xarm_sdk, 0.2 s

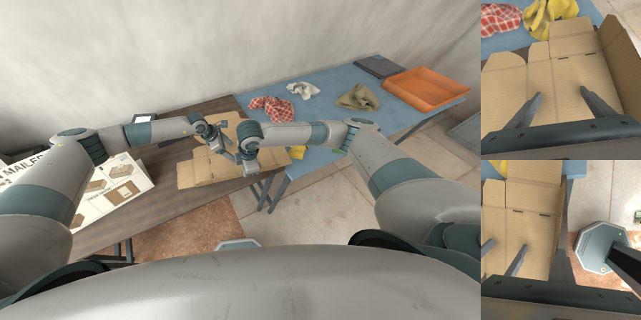R 442 -63 72, 5 0 -100, -99 -16 -5, 0. L 606 -16 19, 8 -50 -86, -99 -15 0, 99. Base. Head -6 57. Camera 121 -7 678, 54 -5 -84, -10 -100 0
right.set_servo_cartesian([441.7, -63.3, 71.6, -177.3, -0.3, -81.0])
right.set_gripper_position(0)
left.set_servo_cartesian([605.9, -16.0, 19.1, -179.9, -30.7, -81.2])
left.set_gripper_position(656)
base.move(0.0, 0.0, 0.0)
head.move(-5.6, 56.8)

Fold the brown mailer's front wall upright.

right.set_servo_cartesian([481.9, -57.3, 63.4, -168.0, -0.1, -81.1])
left.set_servo_cartesian([603.5, -15.3, 7.0, -180.0, -29.9, -81.3])
left.set_gripper_position(660)
base.move(0.2, 0.1, 0.0)
